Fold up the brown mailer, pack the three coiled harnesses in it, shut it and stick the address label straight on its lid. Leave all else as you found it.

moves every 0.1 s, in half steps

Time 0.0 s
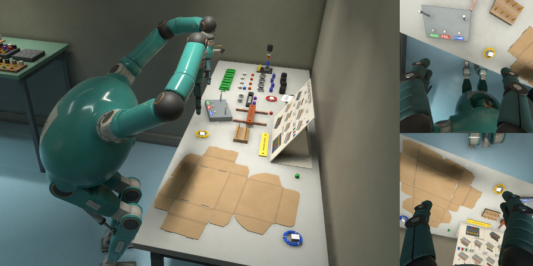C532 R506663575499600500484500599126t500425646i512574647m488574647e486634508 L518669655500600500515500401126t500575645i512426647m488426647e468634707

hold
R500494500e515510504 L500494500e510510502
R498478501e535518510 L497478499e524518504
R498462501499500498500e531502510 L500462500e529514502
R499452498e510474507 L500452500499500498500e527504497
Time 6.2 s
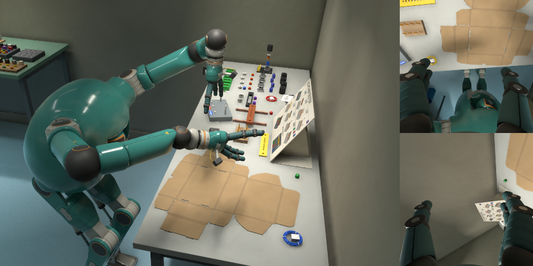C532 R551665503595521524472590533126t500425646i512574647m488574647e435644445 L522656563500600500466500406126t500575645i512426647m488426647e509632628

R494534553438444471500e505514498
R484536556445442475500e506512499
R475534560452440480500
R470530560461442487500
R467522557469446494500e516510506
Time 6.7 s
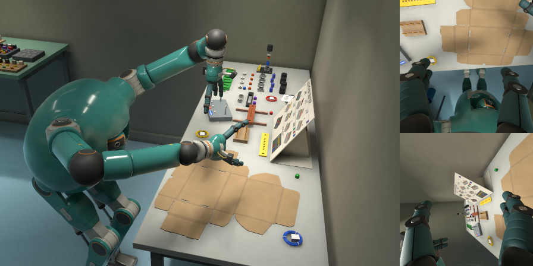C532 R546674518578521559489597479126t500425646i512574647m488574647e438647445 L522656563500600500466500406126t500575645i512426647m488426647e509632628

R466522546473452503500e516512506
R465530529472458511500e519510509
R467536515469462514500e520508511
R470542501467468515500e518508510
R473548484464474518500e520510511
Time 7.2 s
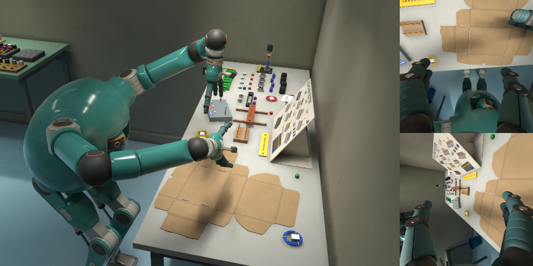C532 R535684527545547576498586449126t500425646i512574647m488574647e442649447 L522656563500600500466500406126t500575645i512426647m488426647e509632628

R476548471463480521500e515508509
R480546461462488522500e515508509
R482546451462492522500e512508508
R486540445463496521500e512508508
R488536440463500521500e513504509
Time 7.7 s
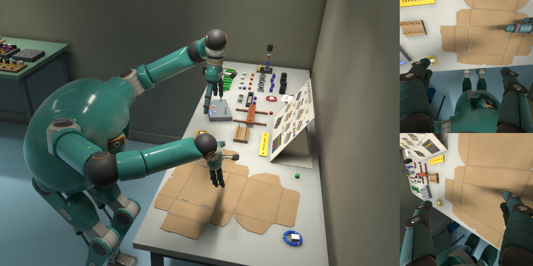C532 R530695516526575561491565424126t500425646i512574647m488574647e446652449 L522656563500600500466500406126t500575645i512426647m488426647e509632628

R490530439464504518500e510506507
R491524441468506517500e510504507
R491520441471508518500e510506507
R491514442472508515500e510504507
R492512449475508513500e510504507
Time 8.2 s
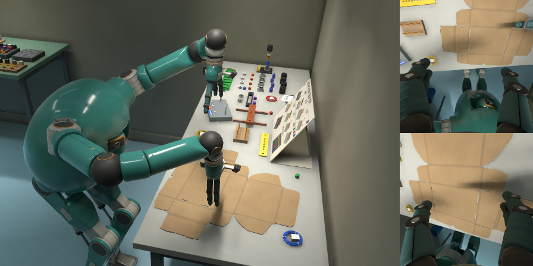C532 R526703497513594532478534409126t500425646i512574647m488574647e449653451 L522656563500600500466500406126t500575645i512426647m488426647e509632628

R491508456477510513500e510504507
R493504459481510511500e506506504
R493502466484508509500e506506504
R495502474487506506500
R496504482491504504500
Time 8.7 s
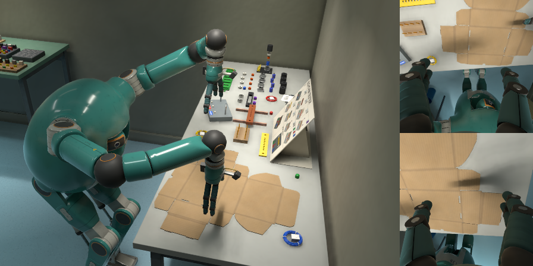C532 R524705487506599516469517407126t500425646i512574647m488574647e451655452 L522656563500600500466500406126t500575645i512426647m488426647e509632628

R498500490495502502500
R498500496
R499500498
hold
hold
L502504499
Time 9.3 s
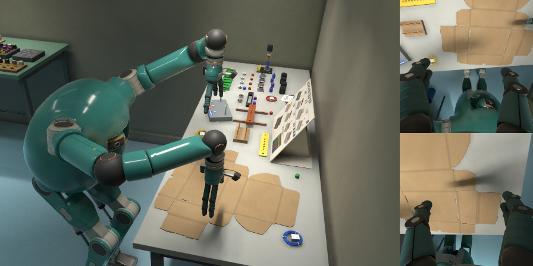C532 R524705485505599513468514406126t500425646i512574647m488574647e451654452 L522656563500600500466500406126t500575645i512426647m488426647e509632628

L513522500498500501500e499498512
L527544501496500502500e497500523
L539564504495500502500e501508526
L547580503495500502500e510528522
L552586503494500501500e515538518
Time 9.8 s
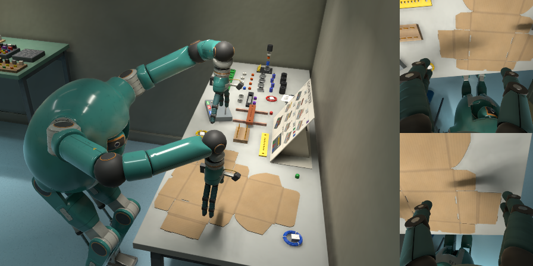C532 R524705485505599513468514406126t500425646i512574647m488574647e451654452 L528667563498600497466497406126t500575645i512426647m488426647e509635633

L554588502494500501500
L554586502492498501500
L552586503493498503500
L552586503495500502500
L551584501494500501500
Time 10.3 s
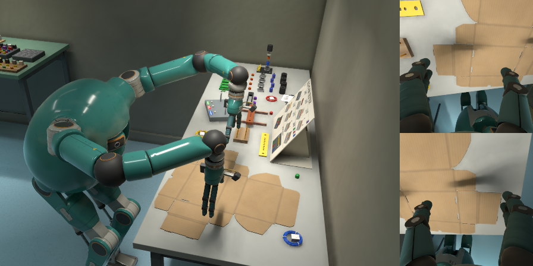C532 R524705485505599513468514406126t500425646i512574647m488574647e451654452 L544693563496599490467490406126t500575645i512426647m488426647e513647635

L542572501494500501500
L532556503496500500500
L518530501
hold
hold
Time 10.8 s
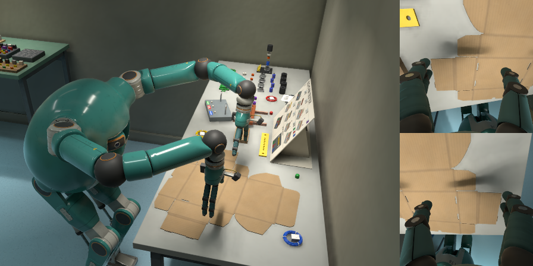C532 R524705485505599513468514406126t500425646i512574647m488574647e451654452 L551705563496599487467487407126t500575645i512426647m488426647e515654635

L500498500
hold
hold
hold
L500500500
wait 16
R502508499t500508500i500492500m500492500 L502508499t500492500i500509500m500509500
R502518499t500512500i500488500m500488500 L504516498t500488500i500512500m500512500
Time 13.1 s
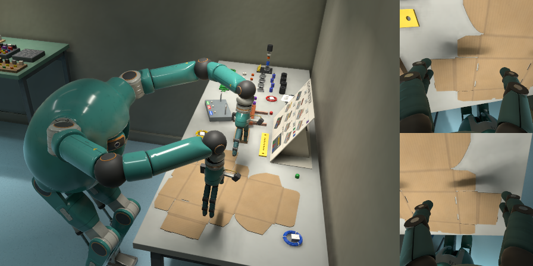C532 R524705485505599513468514406126t500427646i512572647m488572647e451654452 L551705563496599487467487407126t500574646i512428647m488428647e515654635

R504528500t500511500i500489500m500489500 L505524498t500489500i500511500m500511500
R504532500t500509499i500490499m500490499 L505530498t500491499i500511499m500511499
R504534498t500507500i500489500m500489500 L505532498t500493500i500511500m500511500
R504532498t500506500i500489500m500489500 L505532498t500494500i500511500m500511500
R504534498t500506500i500488500m500488500 L505530498t500494500i500512500m500512500
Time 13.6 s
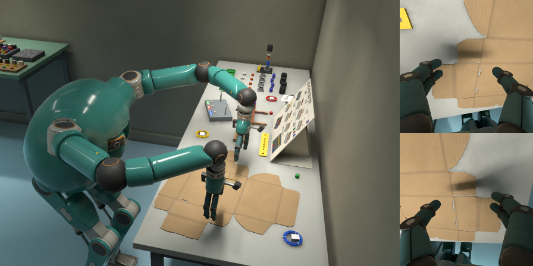C532 R525714485505599513468514406092t500443646i512552647m488552647e451658452 L553714563496599487467487407092t500557646i512448647m488448647e516658634

R504534498500502500500t500507499i500489497m500489497 L505532498t500493500i500512497m500512497
R504534498t500507500i500489493m500489493 L507530497t500493500i500512493m500512493
R504534498t500508500i500488487m500488487 L507532497t500492500i500513486m500513486
R504532498t500508498i500490487m500490487 L505532498t500491498i500508489m500508489
R504534500t500509494i500496493m500496493 L506530499t500491494i500503493m500503493
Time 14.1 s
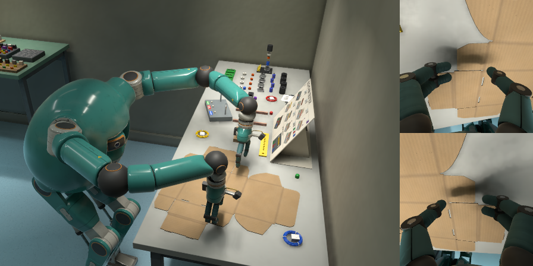C532 R526723485505599513467514407065t500453645i512535635m488535635e452663452 L554721562496599487467487407064t500547645i512466635m488466635e517662633

R504534500t500509491i500498495m500498495 L506530499t500491491i500502496m500502496
R504532498t500510488i500499498m500499498 L505532498500502500500t500490487i500501497m500501497
R502530499t500505493 L505528496t500495494
R503528501t500503495 L503524497t500497495
R503524503t500502497 L501520497t500498497
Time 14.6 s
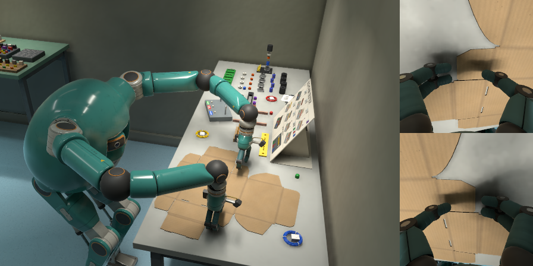C532 R527732485505599513467514407050t500465632i512532631m488532631e453667452 L556730561495599487466487407050t500535633i512468631m488468631e517666631

R502520504t500502500i500499500m500499500 L500518496t500498500i500501500m500501500
R501514502t500503502i500496499m500496499 L498514496t500497501i500504499m500504499
R501510502t500501499i500500499m500500499 L498510496t500500499i500501500m500501500
Ri500501500m500501500 Li500499500m500499500
Rt500499497m500502502 Lt500500497
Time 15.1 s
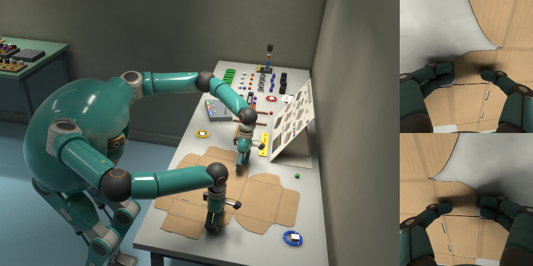C532 R527734485505599513467514407046t500467631i512531629m488531629e454668453 L556732560496599487466487407047t500533631i512469630m488469630e517667630

Rm500502502
Ri500502502m500502502 Lt500500499
R501508502 L500502500m500498501
R501506506i500502502m500503503 L498502496i500498501
R503506512i500502502 L496502491
R506504517i500502502 L493500485
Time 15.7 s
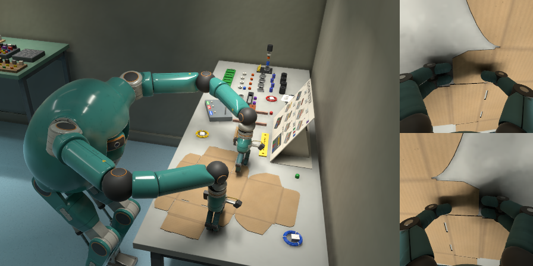C532 R527734487505599513467513407049t500467630i512532631m488533630e454668453 L555732559496599487466487407049t500533629i512467631m488467631e517667630

R509502520 L493498484
R507496516 L494490487
R503488512 L497482493i500501500
R502482510i500498500m500497501 L499478494498500501500i500503500m500503500
R501476508i500496499m500496500 L499474492i500504499m500504499
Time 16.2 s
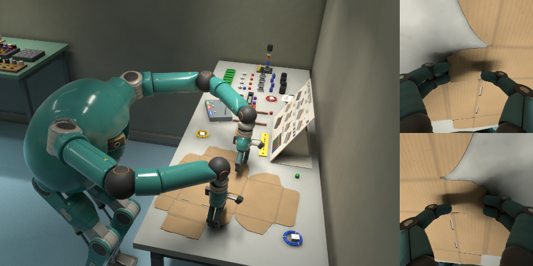C532 R528732489504599513466513407053t500467630i512536633m488537633e456667455 L554729558495599488466487407052t500533630i512464632m488464632e518666629

R503468512504498498500i500495498m500495499 L494468487495500502500i500505499
R506460517507498497500i500494497m500494498 L492460482488500503500m500505499
R508456523515500495500i500493497m500493498 L491456476481500506500i500507498m500506498
R510456531523500492500m500492497 L490458467477500508500m500507498
R513464538526500490500i500493498m500492498 L486468460474500510500i500508498m500507498
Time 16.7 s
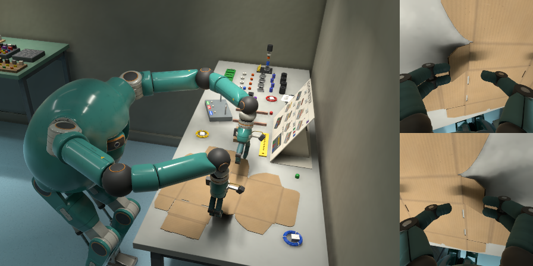C532 R530721492508597522467523408051t500467630i512534631m488536631e455664454 L553719554492597477468475409050t500533629i512466630m488466630e517664630

R514474546526498490500i500493498m500492498 L484478455474502510500m500506499
R516486550529498491500m500493499 L483492453472502511500
R517498552531500490500m500496501 L483502453470500511500i500502502m500501502
R518508549533500490500i500501502m500499503 L483512453468500512500i500499503
R517516547533500490500i500504503m500503504 L484520455470500511500i500496504m500496504
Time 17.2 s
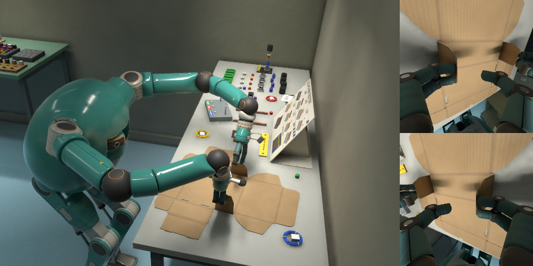C532 R534717506517586548471551419043t500466630i512527629m488526629e454669453 L548715540483585451471448420043t500533629i512473630m488473630e517668631

R517524543526500490500i500505503m500505504 L487524457474500510500i500495503m500495502
R513526538520500491500i500504502m500504503 L489526466481500506500i500496502
R508538523i500503501m500504502 L493536479i500496501m500497500
R504544509i500502500m500504501 L496542491i500496500
R502540505 L498542496
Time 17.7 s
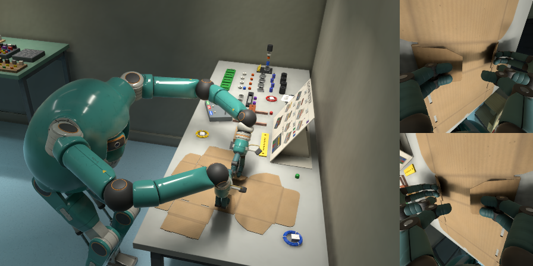C532 R537725513521579558474561426048t500466630i512532631m488530632e454678454 L545724533479579442473439426048t500533629i512469631m488468631e517677631

R502532504m500504500 L499532498i500497500
R500518500 L500518500
R500514500m500504500
hold
R500510500m500505501 L500510500
